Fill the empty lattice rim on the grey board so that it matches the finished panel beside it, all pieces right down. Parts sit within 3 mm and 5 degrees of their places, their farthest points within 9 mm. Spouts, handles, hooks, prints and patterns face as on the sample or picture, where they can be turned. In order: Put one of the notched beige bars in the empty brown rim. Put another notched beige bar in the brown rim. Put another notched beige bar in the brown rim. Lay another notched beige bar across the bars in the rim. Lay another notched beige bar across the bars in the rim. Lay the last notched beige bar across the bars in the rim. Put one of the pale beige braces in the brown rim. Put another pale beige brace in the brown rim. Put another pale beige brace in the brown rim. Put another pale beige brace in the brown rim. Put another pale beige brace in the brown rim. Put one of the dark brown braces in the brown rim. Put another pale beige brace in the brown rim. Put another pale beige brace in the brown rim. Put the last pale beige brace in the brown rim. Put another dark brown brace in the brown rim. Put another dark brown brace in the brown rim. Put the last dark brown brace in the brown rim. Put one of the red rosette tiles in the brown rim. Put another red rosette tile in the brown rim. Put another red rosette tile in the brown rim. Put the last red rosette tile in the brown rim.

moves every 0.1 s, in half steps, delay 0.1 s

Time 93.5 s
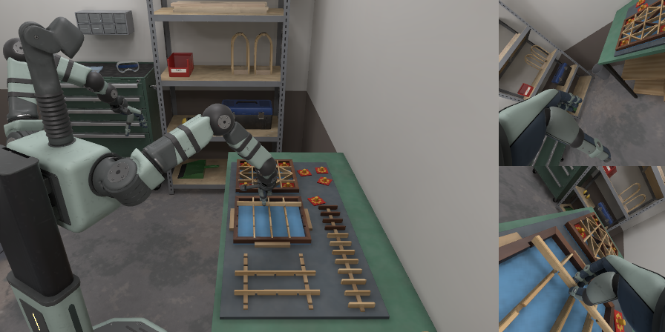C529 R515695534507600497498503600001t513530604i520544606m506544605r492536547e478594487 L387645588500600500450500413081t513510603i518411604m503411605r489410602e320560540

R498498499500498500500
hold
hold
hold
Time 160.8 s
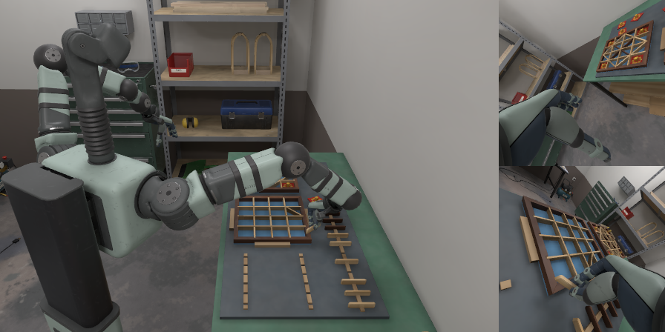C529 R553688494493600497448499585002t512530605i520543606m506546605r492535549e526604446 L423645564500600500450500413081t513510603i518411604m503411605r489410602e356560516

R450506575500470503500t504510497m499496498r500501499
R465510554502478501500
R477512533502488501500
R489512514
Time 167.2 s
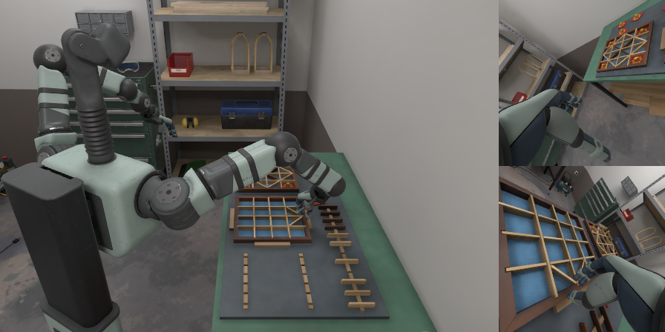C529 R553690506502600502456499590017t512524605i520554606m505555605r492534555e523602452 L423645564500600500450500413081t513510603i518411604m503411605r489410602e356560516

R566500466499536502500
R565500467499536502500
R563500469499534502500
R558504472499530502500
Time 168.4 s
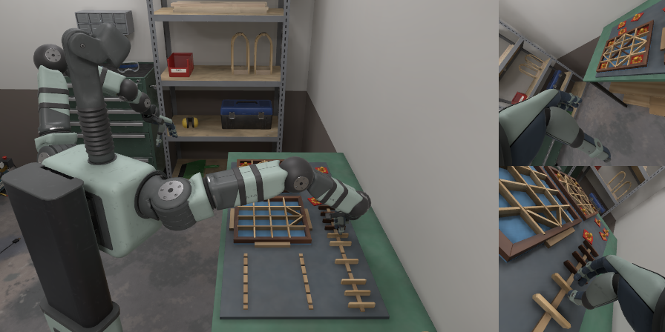C529 R578695494500600500499500600017t512524605i520554606m505554605r492534555e529612442 L423645564500600500450500413081t513510603i518411604m503411605r489410602e356560516

hold
hold
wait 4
R496506502
R495514503
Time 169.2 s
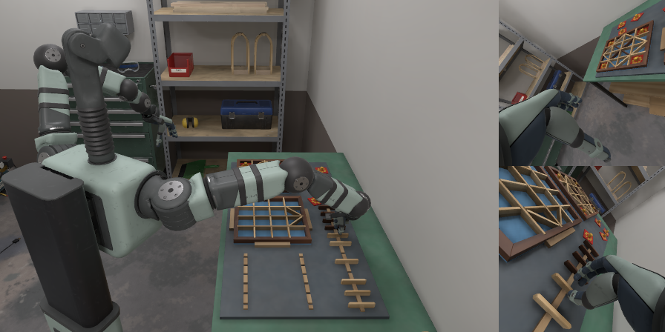C529 R578695495500600500499500600017t512524605i520554606m505554605r492534555e529613442 L423645564500600500450500413081t513510603i518411604m503411605r489410602e356560516

R494518501
R496518499t500502500i500498500m500498500
R498514499t501504499i500498499
R498508499t501508498i500496499m500497499r500500498
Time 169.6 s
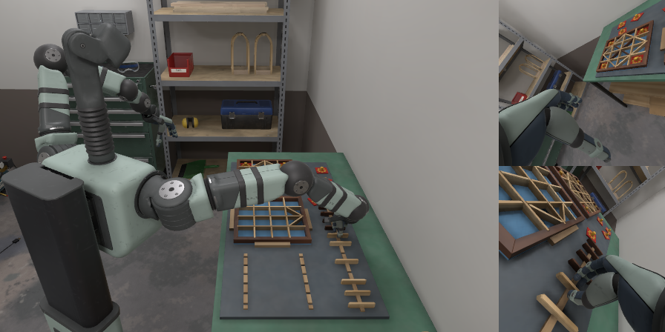C529 R578700495500600500499500600014t513526605i520553605m505553605r492534555e529617443 L423645564500600500450500413081t513510603i518411604m503411605r489410602e356560516

Rt500501500i500499500m501499500r500500501
R496498499r500500501
Rm500499501
Rt500503500i500496500m500496500
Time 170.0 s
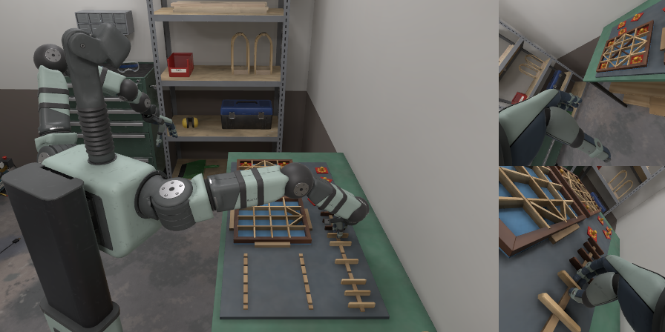C529 R578700495500600500499500600011t513528604i520552605m506552605r492534555e529617443 L423645564500600500450500413081t513510603i518411604m503411605r489410602e356560516

Rt500504500i500495500m500495500
Rt500505500i500495500m500494500
Rt500504500i500495500m500495500
Rt500499500i500495500m500499500
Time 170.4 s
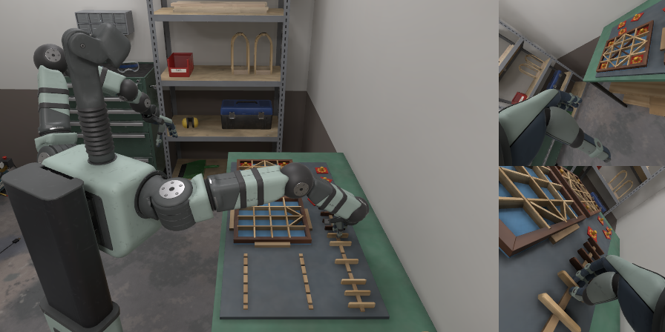C529 R578700495500600500499500600004t513531605i520547606m506547606r492534556e529617443 L423645564500600500450500413081t513510603i518411604m503411605r489410602e356560516

Rt500503499i500498499m500498499
Rt501509497i499498498m499496497r500500498
Rt501510497
Ri499497499m500496498r500500497
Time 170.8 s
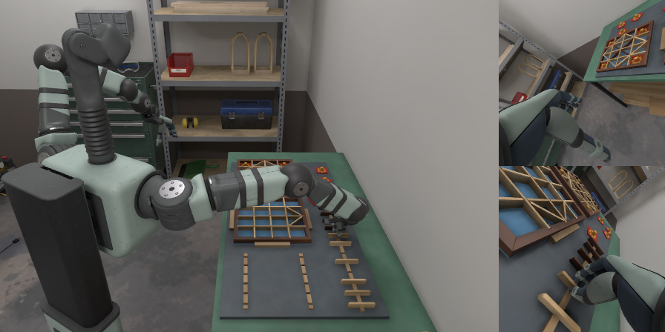C529 R578700495500600500499500600002t513531605i520546605m505546605r492534555e529617443 L423645564500600500450500413081t513510603i518411604m503411605r489410602e356560516

hold
R496488499r500500498
R496478499r500500498
R497470500
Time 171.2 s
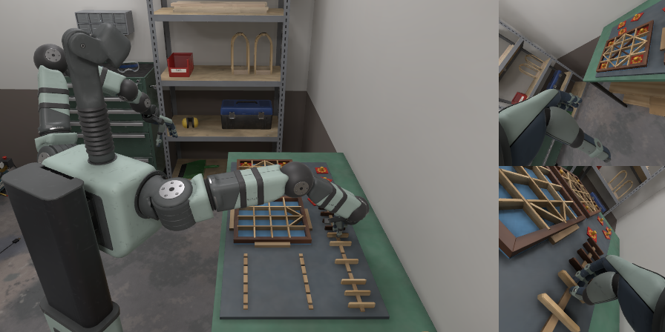C529 R578698495500600500499500600002t513531604i520546606m506546605r492534552e529615443 L423645564500600500450500413081t513510603i518411604m503411605r489410602e356560516

R492468504500502500500r500500498
R475460521500510500500
R456456539502518501500
R438466558503528502500r500501499
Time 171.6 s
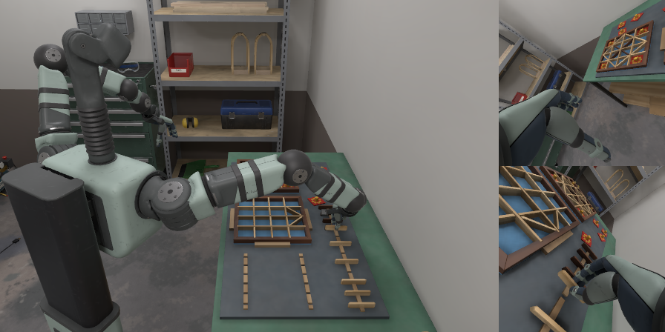C529 R575692498500600500504500600002t513531604i520546606m506546605r492534550e528608444 L423645564500600500450500413081t513510603i518411604m503411605r489410602e356560516

R424482570503534502500e462436544
R417492575502536504500
R417496575502536504500
R419498576503536502500r500501499
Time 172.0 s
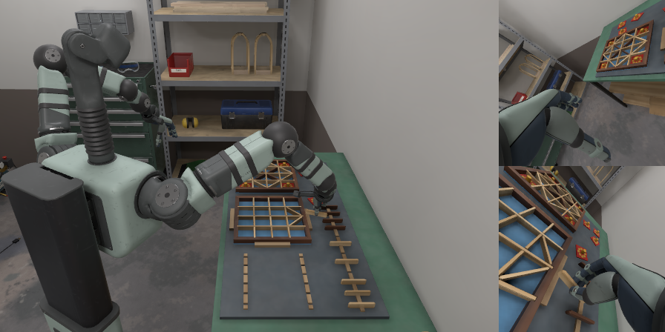C529 R559688513498600503528498596002t513531604i520546606m506546605r492535549e519594453 L422645564500600500450500413081t513510603i518411604m503411605r489410602e356560516

R418498578505538504500
R417498575505538504500
R417498575503536502500
R424502570503532502500
